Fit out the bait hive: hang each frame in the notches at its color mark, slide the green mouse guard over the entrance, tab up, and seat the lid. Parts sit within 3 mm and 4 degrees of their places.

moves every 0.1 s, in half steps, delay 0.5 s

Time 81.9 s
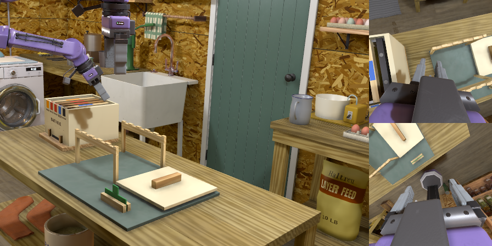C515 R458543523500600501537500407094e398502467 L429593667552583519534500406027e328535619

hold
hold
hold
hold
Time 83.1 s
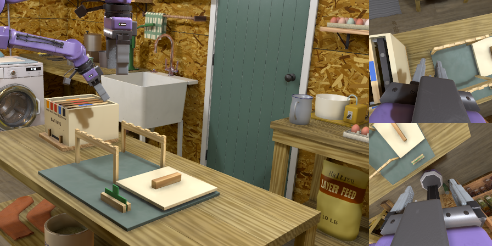C515 R459544525500600500537500407094e399502468 L428594669552584519534500406027e327535620

L527514355502486499500e515452479
L528516351501486498500
L528518351499486498500
L526520351499486498500e554448457
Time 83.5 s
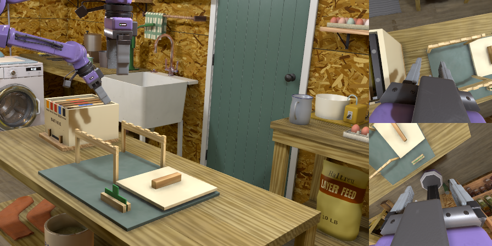C515 R459544525500600500537500407094e399502468 L430595660551584520537500407046e326533619

L525528354500486500500e567454452
L525536355500486500500e576462445
L526546357500486500500e585470440
L526554357498486499500e591480434
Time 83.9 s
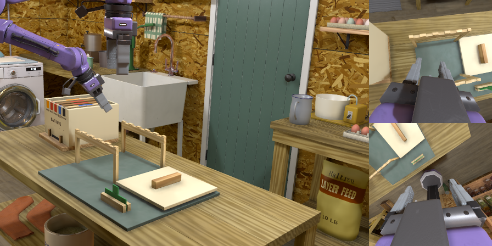C515 R459544525500600500537500407094e399502468 L435598638550583525544501410046e327526616

L526558359499486498500e594490429
L524560360499486498500e594500423
L524562360499486498500e595510417
L524560360499486498500e591518411
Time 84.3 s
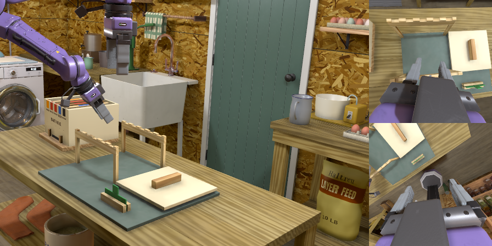C515 R459544525500600500537500407094e399502468 L439602615548583529550501414046e337518609

L524560360499486498500e590528408
L524560360500486500500
L525560362500488500500
L525560362500488500500e570548397
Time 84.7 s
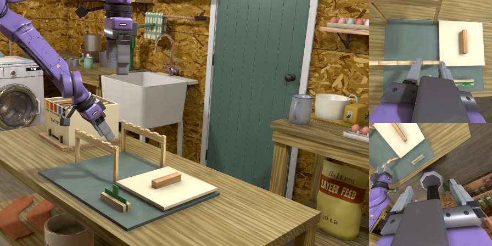C515 R459544525500600500537500407094e399502468 L443611593546582533557501418046e352515598

L523556371499488498500e560554404
L520550382499490498500e548554413
L516538410499492498500
L511528437
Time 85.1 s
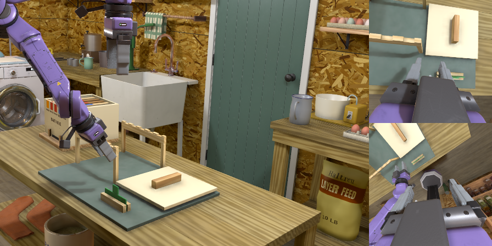C515 R459544525500600500537500407094e399502468 L447620572544582537563501423046e366519584

L505514465
L501506483
hold
hold
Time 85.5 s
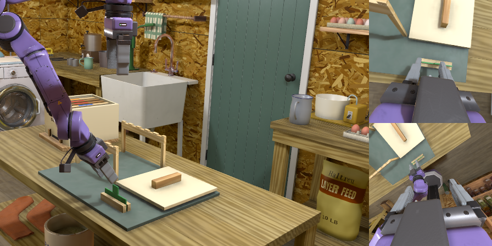C515 R459544525500600500537500407094e399502468 L451629552542582539568500427046e376527568

hold
L503510503500498500500
L506518507
L512528511
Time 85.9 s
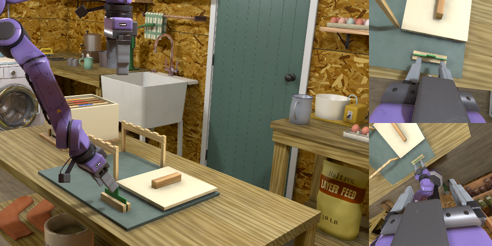C515 R459544525500600500537500407094e399502468 L451632545541582540569500428046e379531562

L512532513
L512528513
L509520510
L506510507
hold
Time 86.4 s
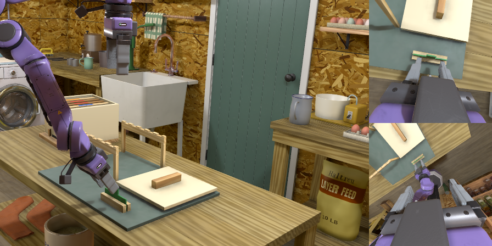C515 R459544525500600500537500407094e399502468 L452633546541582540570500428046e379532561

hold
L500500500500500500473
hold
hold
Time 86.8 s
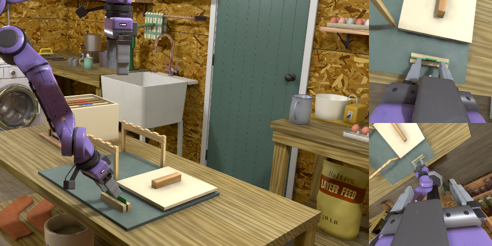C515 R459544525500600500537500407094e399502468 L454638548541582540570500428046e381535561

hold
hold
hold
L500494500500500500490
